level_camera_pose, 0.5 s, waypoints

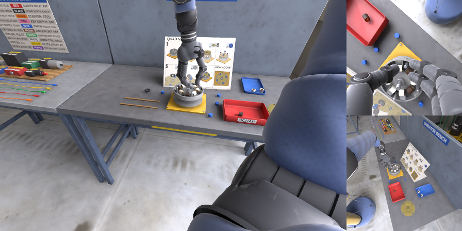R 90 325 643, 17 99 -1, -89 15 -43, 19, tips 0 -22 177, 15 20 178, -15 20 178. Base. Head -43 39. Camera 484, 0 63 78, 100 0 0
R523581411517599499411515457019t500500500i500500500m500500500 B500500500 E500500

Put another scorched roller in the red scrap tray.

R522587409517598496403517485020
